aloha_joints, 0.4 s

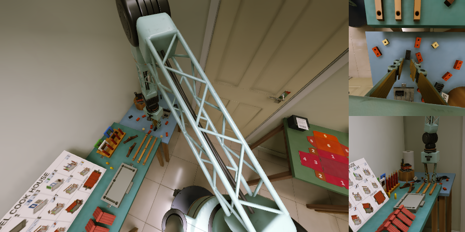R joints -51 62 107 0 12 58, 494 567 32, 0 0 -100, 13 99 0, 26. Torso joints 255. Camera 48 236 944, 53 20 -82, 35 -94 0
[-0.884, 1.077, 1.860, 0.001, 0.206, 1.013, 0.15, 0.255]

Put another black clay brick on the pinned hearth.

[-0.884, 1.080, 1.858, 0.002, 0.204, 1.008, 0.05, 0.255]
